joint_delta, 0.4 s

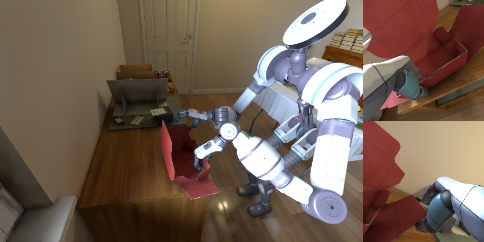R joints 43 18 -37 125 -43 -79 57, 703 -110 100, 64 -20 -74, 68 -30 67, 57, tips 21 18 153, 30 96 155, 6 96 154. L joints 59 40 -38 123 27 -94 49, 646 162 27, -9 0 -100, -100 -2 9, 0, tips 21 -49 154, 29 -66 153, 6 -66 153. Torso joints 400. Base. Camera 926 737 726, -21 -80 -56, -97 23 4

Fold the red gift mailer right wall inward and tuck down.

R569442556508676360458497t500503500i500500500 L493499496490500509497500t504468486i500517493m500508497 B500500500
